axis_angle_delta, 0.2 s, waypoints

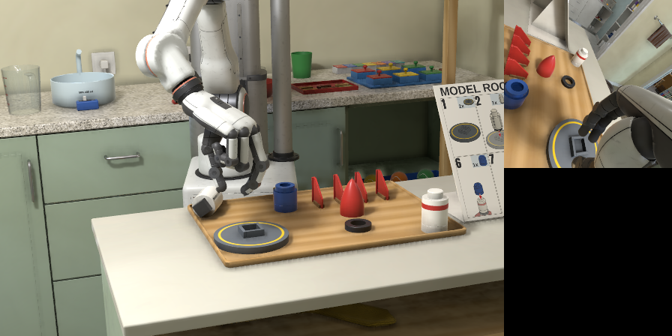R 619 43 114, 7 0 -100, 34 94 3, 35, tips 22 38 177, 33 94 178, 9 95 178, -14 57 94, -30 55 84. Base. Camera 2207 110 602, -96 -2 -28, -1 100 -3

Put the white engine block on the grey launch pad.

position: -4.1 -2.0 -0.1; rotation: -0.41 -0.85 0.33 4.5; gripper: 6.2; thumb: 0.0 -1.5 0.0; index: 0.0 1.5 0.0; middle: 0.0 1.4 0.0; ring: 0.0 0.0 0.0; little: 0.0 0.0 0.0
base: 0.0 0.0 0.0
